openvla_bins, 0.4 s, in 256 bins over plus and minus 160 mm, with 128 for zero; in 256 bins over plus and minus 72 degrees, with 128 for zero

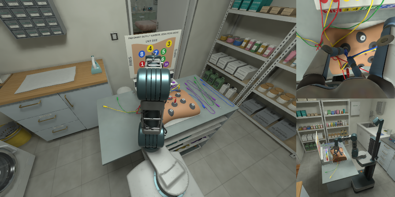R 45 -24 772, 5 63 77, 88 33 -33, 20, tips 0 -20 158, 123 0 139, 0 19 157, -124 0 138. Base. Camera 1570, 0 -70 -71

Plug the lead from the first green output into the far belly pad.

81 100 121 119 123 129 31 128 128 128 128 128 128 128 128 128 128 128 128 128 128 128
